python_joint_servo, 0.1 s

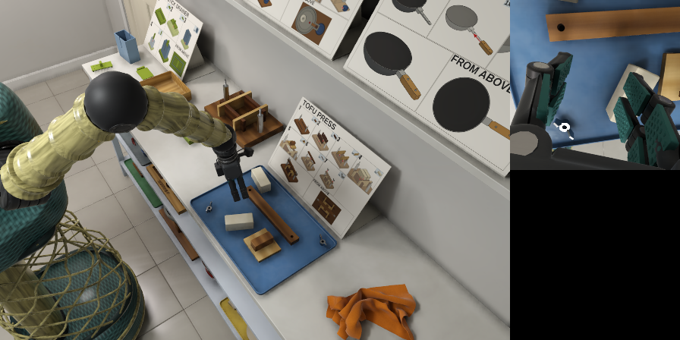R joints 154 37 -3 121 -71 -39 -116, 617 -466 105, 12 -15 -98, -44 -89 8, 58. Torso joints 604. Base. Camera 69 -1203 1187, 44 52 -73, 76 -65 -1
arm.servo_j([2.693, 0.653, -0.060, 2.105, -1.237, -0.676, -2.031])
arm.gripper.move(0.058)
torso.move(0.604)
base.move(0.000, 0.000, 0.000)

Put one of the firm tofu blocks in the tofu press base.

arm.servo_j([2.736, 0.760, -0.118, 2.073, -1.138, -0.747, -2.138])
